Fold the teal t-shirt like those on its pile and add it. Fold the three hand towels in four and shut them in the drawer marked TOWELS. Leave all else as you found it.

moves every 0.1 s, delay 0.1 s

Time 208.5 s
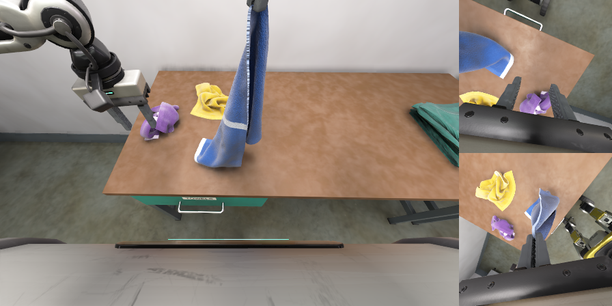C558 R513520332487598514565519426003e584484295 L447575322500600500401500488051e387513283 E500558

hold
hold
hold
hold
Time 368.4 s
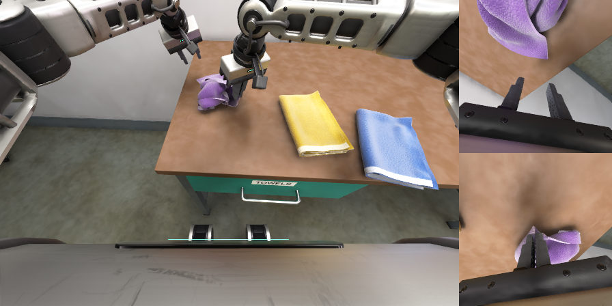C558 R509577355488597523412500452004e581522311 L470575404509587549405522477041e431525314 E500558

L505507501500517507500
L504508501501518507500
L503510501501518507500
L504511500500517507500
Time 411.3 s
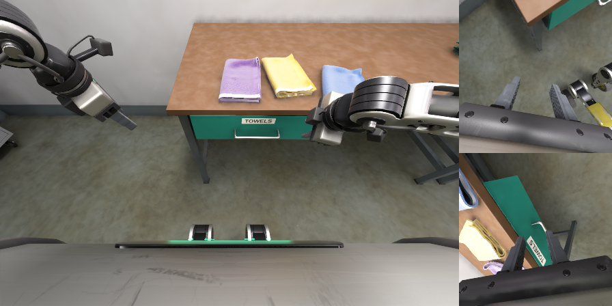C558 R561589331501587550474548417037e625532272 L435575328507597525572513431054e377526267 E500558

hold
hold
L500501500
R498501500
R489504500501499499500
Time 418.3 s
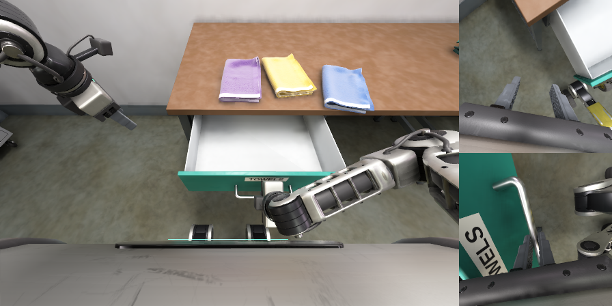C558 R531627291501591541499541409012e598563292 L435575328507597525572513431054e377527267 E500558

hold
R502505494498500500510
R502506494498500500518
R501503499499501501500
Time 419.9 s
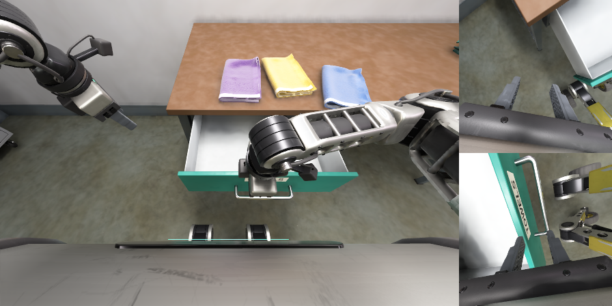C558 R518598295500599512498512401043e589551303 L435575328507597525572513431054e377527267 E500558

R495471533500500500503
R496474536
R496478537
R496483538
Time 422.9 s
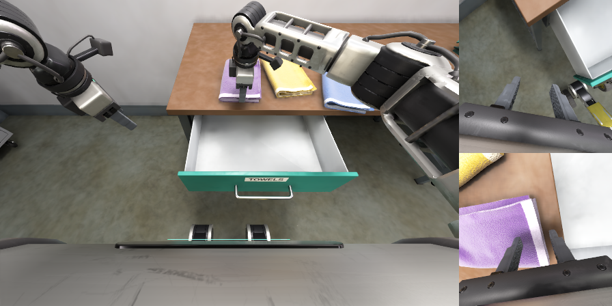C558 R515588371501598520495520402049e569537313 L435575328507597525572513431054e377527267 E500558

R500503500
R500503500
hold
R500502500
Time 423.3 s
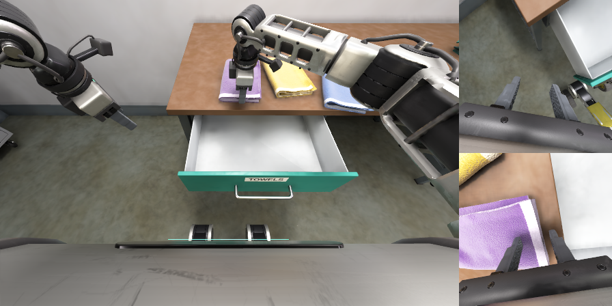C558 R515590371501598520495520402049e569537313 L435575328507597525572513431054e377527267 E500558

hold
R500502500
R500502500
R500503500500500500496
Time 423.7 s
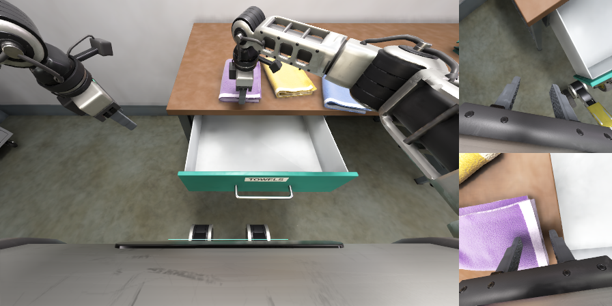C558 R515590371501598520495520402049e569538313 L435575328507597525572513431054e377527267 E500558

R500502501501500500500
R500501502501500500496
R500501503502500500500
R500502503502500500495
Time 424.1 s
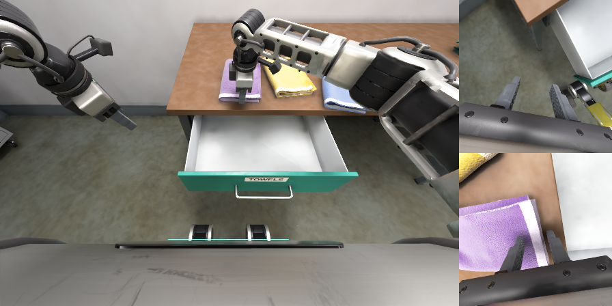C558 R515591372501598521495521402040e569538313 L435575328507597525572513431054e377527267 E500558

R501502502
R501502502501500500495
R500502503502500499500
R500501503502500499496
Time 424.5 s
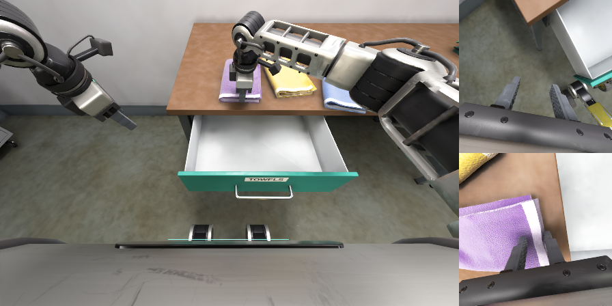C558 R515592373501597524495524403030e569539313 L435575328507597525572513431054e377527267 E500558

R500501503
R500502503501500500495
R500502503502500500500
R500501503502500500490
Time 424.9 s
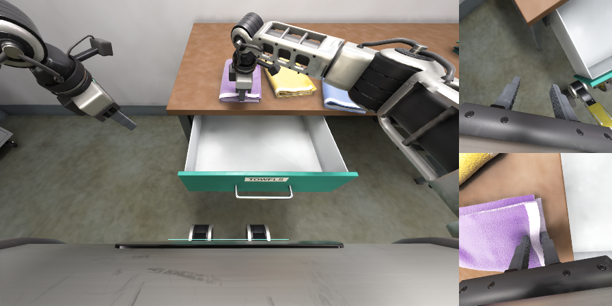C558 R515592374502597526495526404022e569539313 L435575328507597525572513431054e377527267 E500558

R501501505503500500490
R501501507504500500493
R501502505503500500493
R500502502501500500494
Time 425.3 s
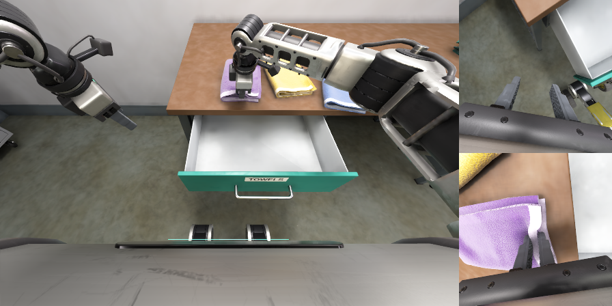C558 R515592376502595531495531405012e569539313 L435575328507597525572513431054e377527267 E500558

R500502501500500500494
R500502500500500500494
hold
hold
R500502500499499500514
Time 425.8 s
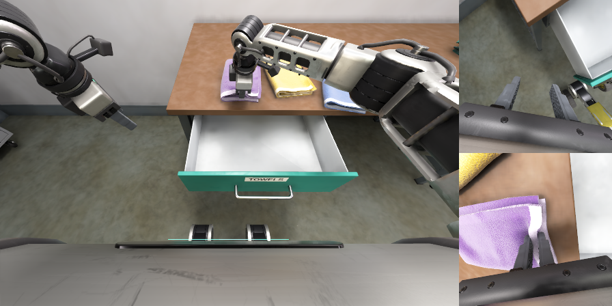C558 R515592376502595531495531405011e569539313 L435575328507597525572513431054e377527267 E500558

R500502497496499500500
R499502494494499500529
R499502492493500500500
R500501491492500500514
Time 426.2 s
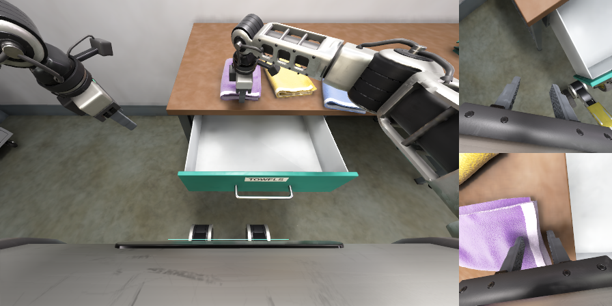C558 R515593375501597526496526403040e569539313 L435575328507597525572513431054e377527267 E500558

R500501491492500501500
R500501491493500501500
R499502485496499500500
R500502478
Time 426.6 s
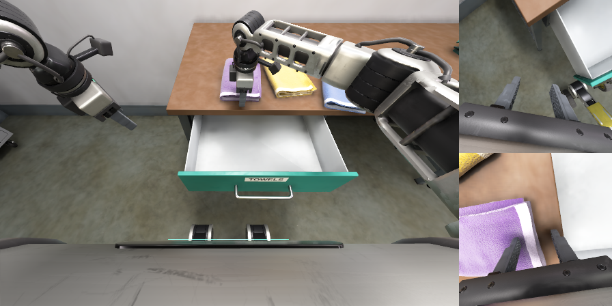C558 R515593371500599516496516401054e567539313 L435575328507597525572513431054e377527267 E500558

R500502475499499500500
R501502474499498500500
R501502474
R501503476500499500500
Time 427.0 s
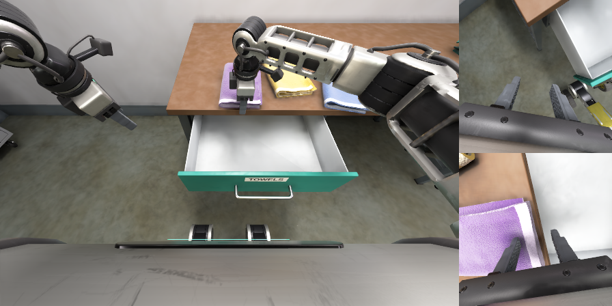C558 R515593360500599516499516401054e574540312 L435575328507597525572513431054e377527267 E500558

R500504485506499500500
R500505494511499500500
R500504499514500500500
R501504501515500500500
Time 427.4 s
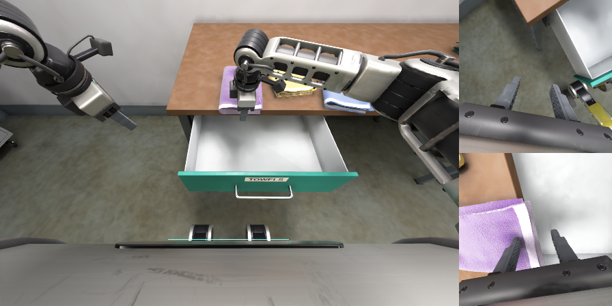C558 R515594356500596527499527404054e579541310 L435575328507597525572513431054e377527267 E500558

R501503501515500500500
R500503501515500500500
R500503501516500500500
R500502502516500500500
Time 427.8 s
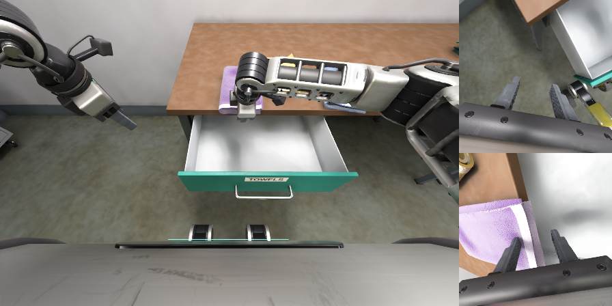C558 R515595356500588548500548412054e583542308 L435575328507597525572513431054e377527267 E500558

R500501502515500500500
R500502502514500500500
R500501501509500500500
hold
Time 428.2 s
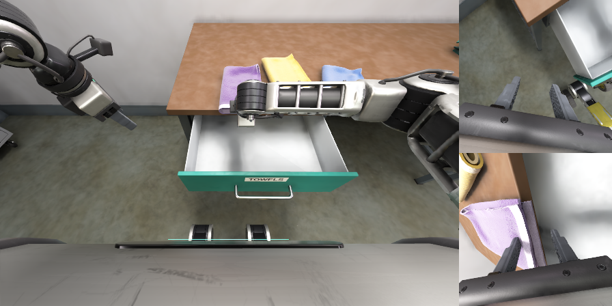C558 R515595357500575566500566425054e585545307 L435575328507597525572513431054e377527267 E500558

hold
hold
R500500502500500500490
R500499504500500500480
R500497505
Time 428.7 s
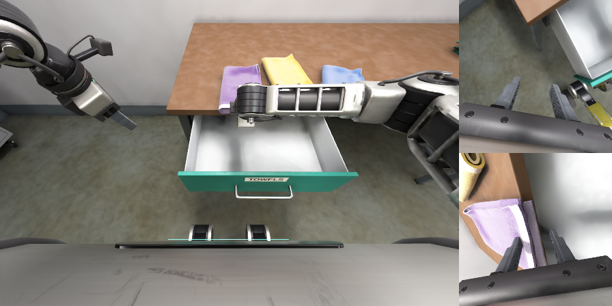C558 R515595357501574567500567426036e585546307 L435575328507597525572513431054e377527267 E500558

R500498504499500500490
R500497504
R500498504500500500494
R500498504
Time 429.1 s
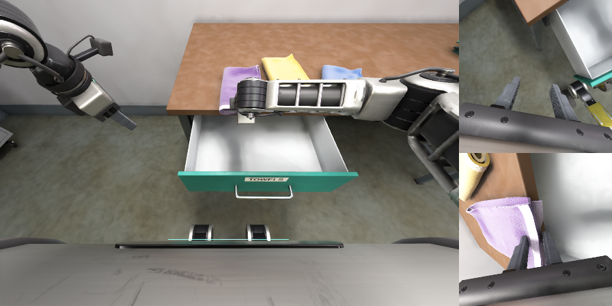C558 R515593359500575567500567425020e585545307 L435575328507597525572513431054e377527267 E500558

R500499503500500500490
R500498503500500500490
R500500502499500500493
R499500501499500500494
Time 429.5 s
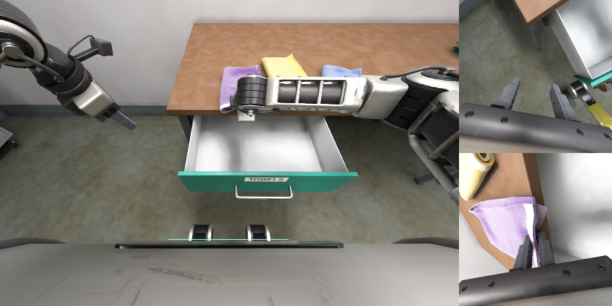C558 R515592360501574567499567426009e585544307 L435575328507597525572513431054e377527267 E500558

R499501500500500500495
R500501500500500500495
hold
hold
hold
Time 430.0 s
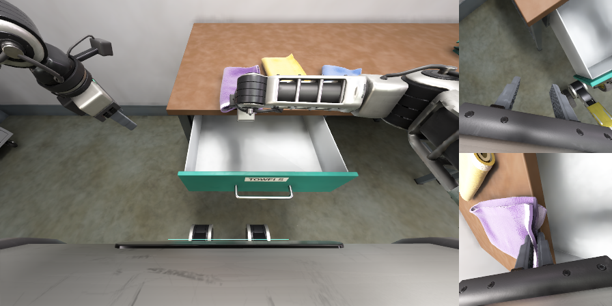C558 R515592361501574567499567426009e584544307 L435575328507597525572513431054e377527267 E500558

R500493499499500499500
R500484499498499499500
R499474499497499500500
R500467499496500500500
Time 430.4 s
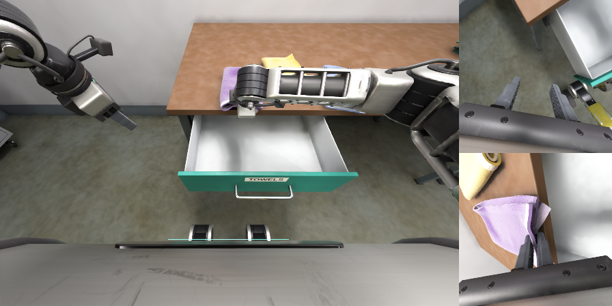C558 R515588360501576565500565424009e585542308 L435575328507597525572513431054e377527267 E500558

R500464501494500500500
R500465503493500500500
R500465504493500500500
R500465504493500500500
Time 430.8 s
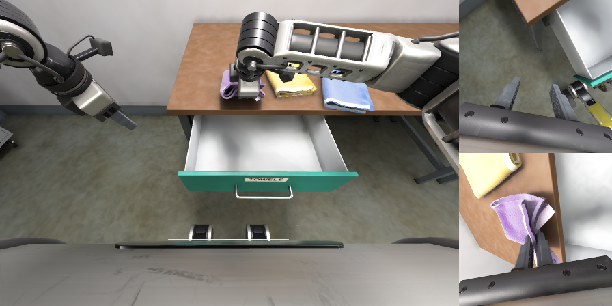C558 R515573361501582558500558418009e584534309 L435575328507597525572513431054e377527267 E500558

R499464503492499500500
R499464501491498499500
R500460499491497498500
R499457498491495497500
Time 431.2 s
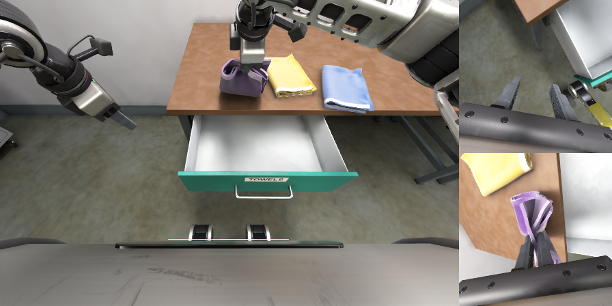C558 R515557362500588548502548412008e581525311 L435575328507597525572513431054e377527267 E500558

R499457497490494497500
R498462496490494498500
R498473496491493498500
R498485496492491497500e491485499
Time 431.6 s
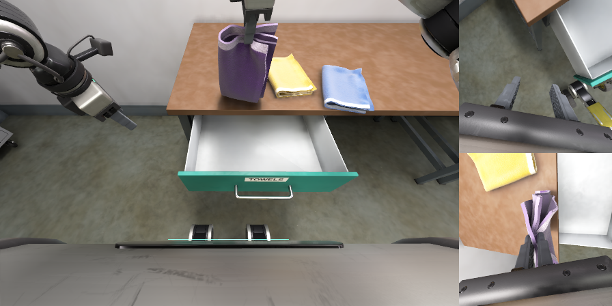C558 R514540360500594535511535407008e576515311 L435575328507597525572513431054e377527267 E500558

R498494495493489498500e496486498
R497498492495486498500
R497501489496484499500
R496501486496484499500
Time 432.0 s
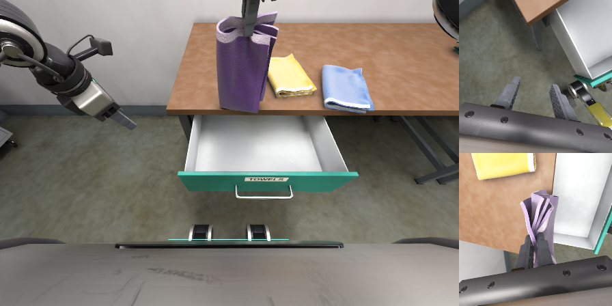C558 R513538358497596527528526408008e574510311 L435575328507597525572513431054e377527267 E500558

R496501484495484498500e502498499
R495501483495484498500e504493497
R495501482496484499500e503493498
R495502482496484499500
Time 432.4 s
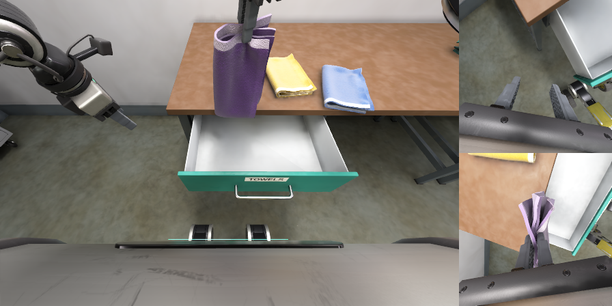C558 R511538351494598519549520415008e575509310 L435575328507597525572513431054e377527267 E500558

R496501484495484499500
R496501485495484499500e501498499
R495502487497484499500e501494498
R495503488499484500500e504497498
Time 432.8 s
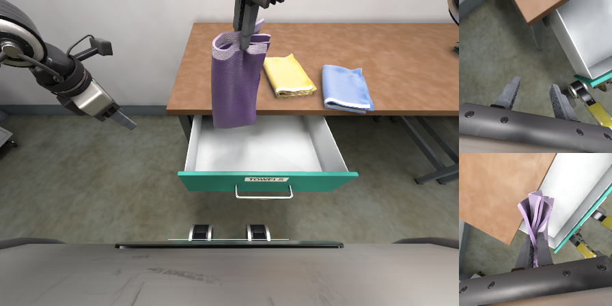C558 R509539344491599511568514428008e576508310 L435575328507597525572513431054e377527267 E500558

R495505489499484501500
R495507490499484502500
R495509490500484502500
R495511490500483502500
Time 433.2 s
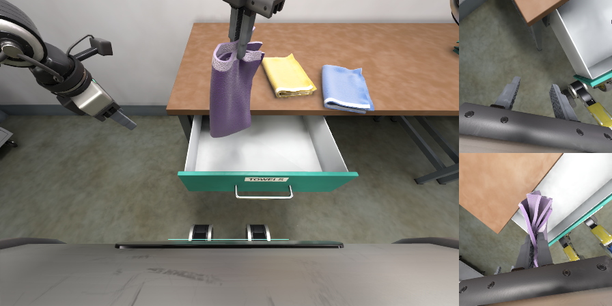C558 R507541340487599508582515445008e577509309 L435575328507597525572513431054e377527267 E500558

R496513491500483502500
R496514492500484503500
R496516492500484502500
R496517493500484502500
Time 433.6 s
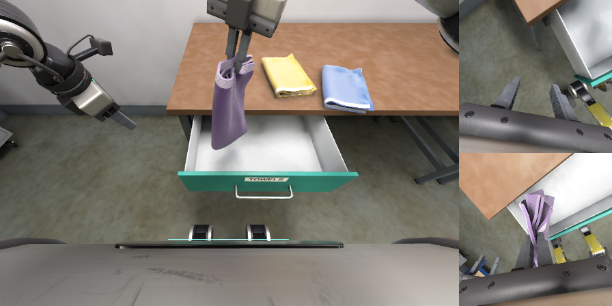C558 R505547336482598504592518466008e579513310 L435575328507597525572513431054e377527267 E500558

R497519495500484502500
R498520496500485503500
R498525498501488503500
R498530498502491504500
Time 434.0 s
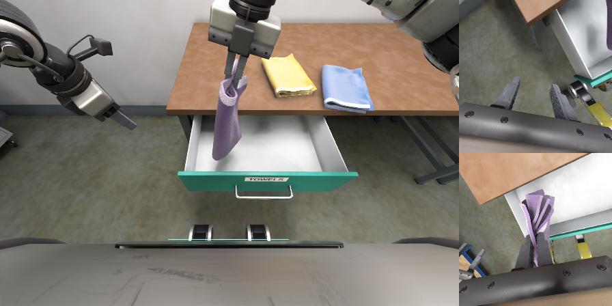C558 R504555334478598500597521487008e581519310 L435575328507597525572513431054e377527267 E500558

R498532499502493504500
R499530499502494503500
R499525500501495502500
R500518500501496502500
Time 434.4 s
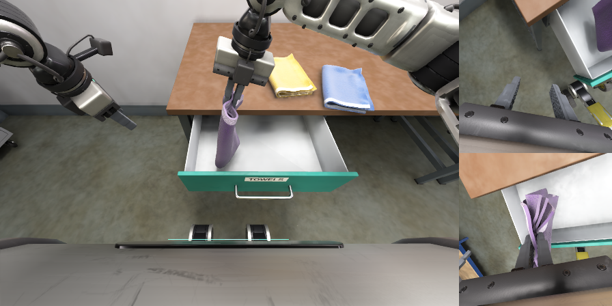C558 R503569333474597501597526497008e584528310 L435575328507597525572513431054e377527267 E500558

R500509500
hold
R500500500500499500500
hold
